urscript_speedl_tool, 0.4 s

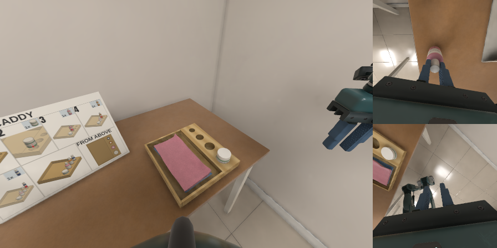R 345 221 214, -1 100 0, 99 1 -15, 26. L -758 400 72, 0 100 0, 94 -1 35, 21. Base. Camera 505, 0 61 79, 100 0 0

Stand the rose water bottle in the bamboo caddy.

speedl(in_tool([0.000, 0.000, 0.000, 0.00, 0.00, 0.00]), a=5) # right
rq_move(195) # right
speedl(in_tool([-0.004, 0.028, -0.076, 0.00, 0.00, 0.00]), a=5) # left
rq_move(226) # left
set_base([0.000, 0.000, 0.000])
